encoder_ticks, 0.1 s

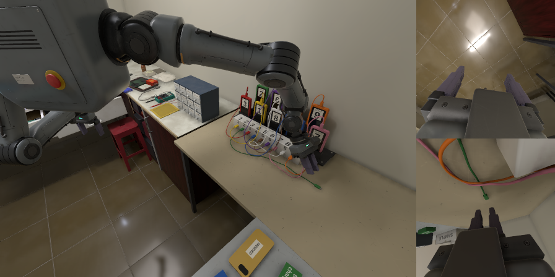R joints 6 81 -50 66 -64 -27 38, 131 -786 76, -43 -46 -78, 65 -76 9, 18. L joints -31 -2 8 129 15 -98 -22, 247 305 85, 0 0 -100, 0 -100 0, 94. Torso joints 488. Base. Camera -455 -503 672, 76 18 -62, 19 -98 -5
2119,2966,1475,2797,1319,1745,2483,18,1698,2024,2135,3514,2213,930,1797,94,488,0,0,2048

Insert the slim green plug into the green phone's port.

2158,2903,1460,2718,1311,1676,2383,18,1698,2024,2135,3513,2214,930,1797,94,488,0,0,2048
